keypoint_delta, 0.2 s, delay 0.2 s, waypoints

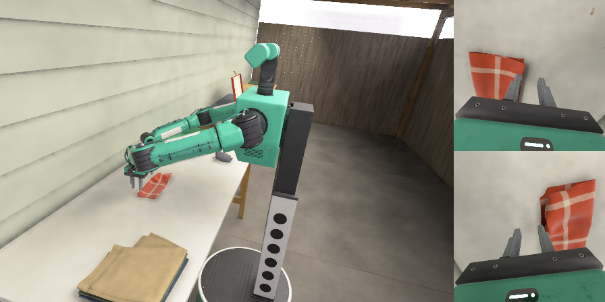R -396 802 1418, 0 100 0, 99 0 -14, 33. L -413 805 1247, 0 100 1, -99 0 16, 33. Base. Camera 845, 4 40 92, 100 -10 0

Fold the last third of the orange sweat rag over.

R510470505494500501506500499 L504475495495500501509500499 B500500500
